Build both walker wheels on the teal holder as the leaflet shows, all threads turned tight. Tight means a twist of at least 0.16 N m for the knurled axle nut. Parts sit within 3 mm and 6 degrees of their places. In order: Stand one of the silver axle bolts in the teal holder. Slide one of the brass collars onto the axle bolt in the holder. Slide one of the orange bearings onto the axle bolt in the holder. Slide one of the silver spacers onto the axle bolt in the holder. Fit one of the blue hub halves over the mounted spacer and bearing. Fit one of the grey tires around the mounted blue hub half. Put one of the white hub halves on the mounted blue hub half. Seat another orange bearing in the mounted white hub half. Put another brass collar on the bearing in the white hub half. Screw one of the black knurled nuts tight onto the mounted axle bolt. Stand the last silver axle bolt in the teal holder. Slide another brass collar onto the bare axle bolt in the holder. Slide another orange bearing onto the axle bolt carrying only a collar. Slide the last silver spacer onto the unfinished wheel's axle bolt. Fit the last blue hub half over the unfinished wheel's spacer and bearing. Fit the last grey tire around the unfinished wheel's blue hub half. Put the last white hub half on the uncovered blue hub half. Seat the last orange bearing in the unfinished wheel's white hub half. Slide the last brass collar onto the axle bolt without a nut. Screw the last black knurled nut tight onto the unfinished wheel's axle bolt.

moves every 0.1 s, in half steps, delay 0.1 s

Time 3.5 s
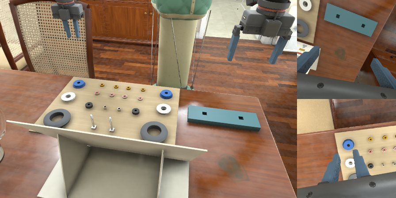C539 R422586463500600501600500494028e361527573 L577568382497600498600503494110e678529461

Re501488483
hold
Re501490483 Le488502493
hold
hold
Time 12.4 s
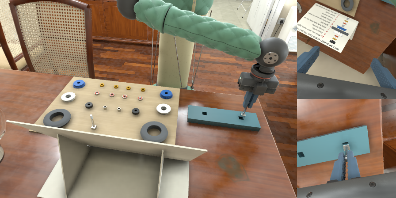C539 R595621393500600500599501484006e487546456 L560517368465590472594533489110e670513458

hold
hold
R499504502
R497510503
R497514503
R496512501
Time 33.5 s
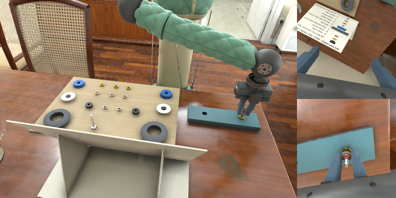C539 R595632393500600501599500484021e488552457 L560517368465590472594533489110e670513458

R499502502
hold
hold
R499492502
R499472502
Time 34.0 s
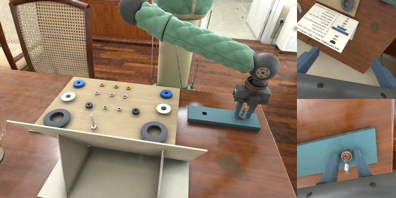C539 R595634393499600500599501484032e488552457 L560516368465590472594533489110e670513458

R496448501
R484426503
R467422508502500499495
R436438508
R410470512
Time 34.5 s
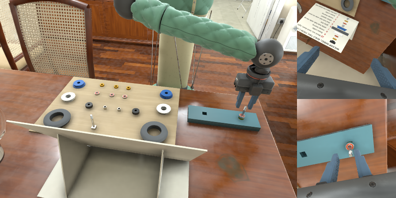C539 R590618393500600500599500484032e479543457 L560516368465590472594533489110e670513458

R395486510
R395492510
R395496512500500500500
R396500513
R396502513
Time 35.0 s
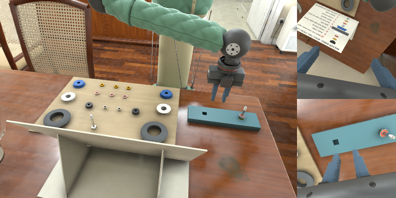C539 R562616396500600500599500483027e452541462 L560517368465590472594533489110e670513458

R396502513
R397504511
R393506510
R393508512
R397508511
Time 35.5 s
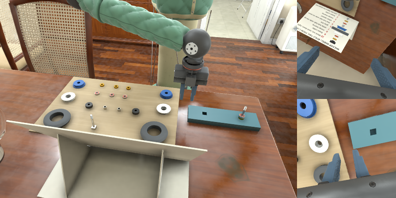C539 R531618399500600500599500484027e430541473 L560516368465590472594533489110e670513458

R397510511
R398512513
R395514512e447506538
R397516511e447500540
R399516512
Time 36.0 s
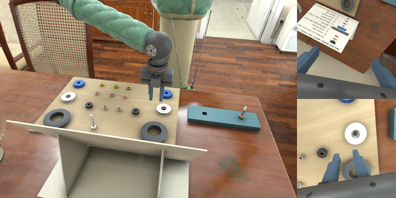C539 R506622401500600500599500483027e411541485 L560516368465590472594533489110e670513458

R399520512
R401524510
R407528510
R422528510
R446524507
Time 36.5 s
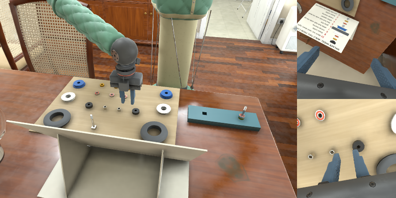C539 R477630404500600500599500483027e397543498 L560516368465590472594533489110e670513458

R476514503
hold
R502496501
hold
hold
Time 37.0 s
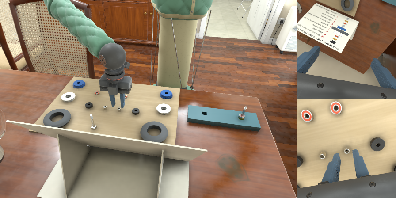C539 R474632404500600500599500483027e396543500 L560517368465590472594533489110e670513458

hold
R503496503
R505496503
hold
hold
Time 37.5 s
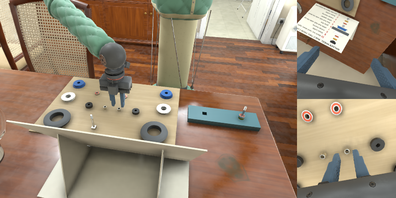C539 R474632404500600500599500483027e396543499 L560516368465590472594533489110e670513458

hold
hold
R503508503
R503518503
R503522503
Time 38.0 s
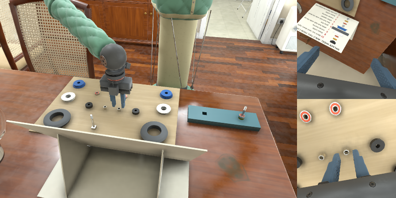C539 R474634404500600500599500483027e397544499 L560516368465590472594533489110e670513458

R502520501
R501514502
R501508502
hold
hold
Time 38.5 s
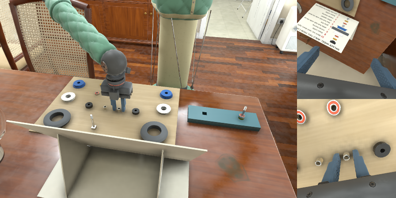C539 R474639404500600500599500483027e397546499 L560516368465590472594533489110e670513458

R502496501500500500481
hold
hold
hold
R502494501
R515478500
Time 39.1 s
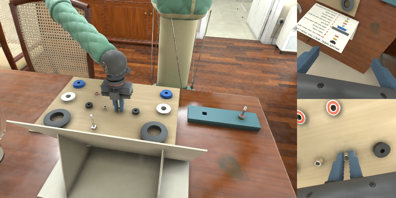C539 R474638404500600500599500483012e397546499 L560516368465590472594533489110e670513458

R531458499500500500496
R559450495
R584452495e550490448
R598458493
R602464492
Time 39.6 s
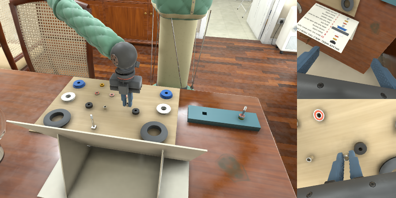C539 R489629403500600500599500484012e405542491 L560516368465590472594533489110e670513458

R602470491
R600472492
R602474493
R606476492
R604480493
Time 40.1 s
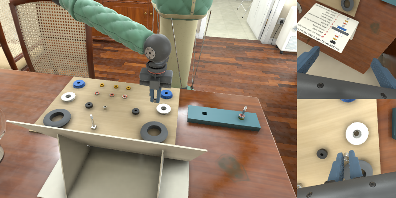C539 R516622400500600501599500483012e421542478 L560516368465590472594533489110e670513458

R604480493e584500451
R604480493
R602480491
R602484493
R604484491
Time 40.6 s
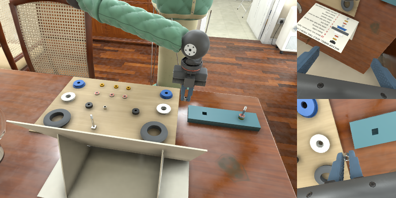C539 R547617397500600501599500483012e443541466 L560517368465590472594533489110e670513458

R602486491
R602486493
R602488493
R600490492
R600492492
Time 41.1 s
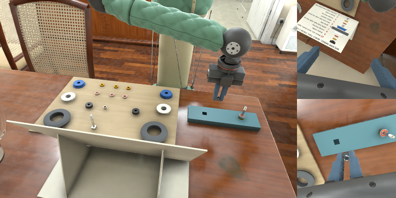C539 R573614394500600501599500483012e468541458 L561516368465590472594533489110e670513458

R598492493
R582496495
R560498497
R529498500
hold
